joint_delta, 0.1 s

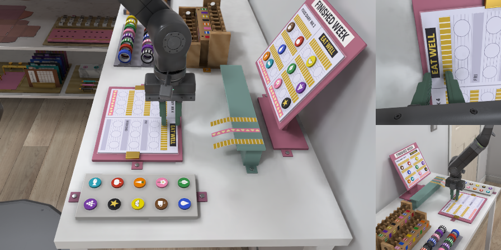R joints -7 53 87 0 39 105, 580 -6 28, 2 0 -100, -99 14 -2, 22. Torso joints 479. Camera 482 -629 564, 17 73 -66, 98 -18 5

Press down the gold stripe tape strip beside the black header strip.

R500509500500490500500
